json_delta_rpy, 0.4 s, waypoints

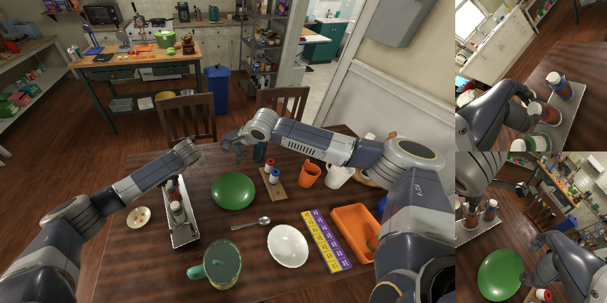R 573 -52 289, 0 0 -100, 85 53 0, 57, tips 15 11 124, 24 83 126, 6 83 125, -10 40 66, -22 39 60. L 536 199 189, 0 1 -100, -25 -97 -1, 24, tips 15 -27 124, 23 -66 126, 4 -66 125, -10 -43 56, -22 -42 51. Base. Camera 116 -5 778, 70 -5 -71, -7 -100 0

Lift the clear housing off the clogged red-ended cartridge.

{"right": {"position": {"x": 0.1, "y": -0.2, "z": 0.1}, "thumb": {"thumb_x": 0.1, "thumb_y": 0.1, "thumb_z": 0.0}, "index": {"index_x": -0.2, "index_y": 1.0, "index_z": 0.0}, "middle": {"middle_x": 0.0, "middle_y": 0.1, "middle_z": 0.0}, "ring": {"ring_x": -0.1, "ring_y": -0.3, "ring_z": -0.4}, "little": {"little_x": 0.2, "little_y": 0.0, "little_z": 0.1}}, "left": {"position": {"x": 1.2, "y": -0.2, "z": 13.2}, "rotation": {"roll": -0.5, "pitch": 0.1, "yaw": -5.6}, "grip": 0.09, "thumb": {"thumb_x": 5.0, "thumb_y": -42.0, "thumb_z": -20.0}, "index": {"index_x": -2.7, "index_y": 23.7, "index_z": -9.2}, "middle": {"middle_x": 0.5, "middle_y": 21.3, "middle_z": -10.1}, "ring": {"ring_x": -0.1, "ring_y": -0.3, "ring_z": -0.1}, "little": {"little_x": 0.4, "little_y": 0.0, "little_z": 0.0}}, "base": {"forward": 0.2, "left": -0.1, "turn_left": 0.0}}
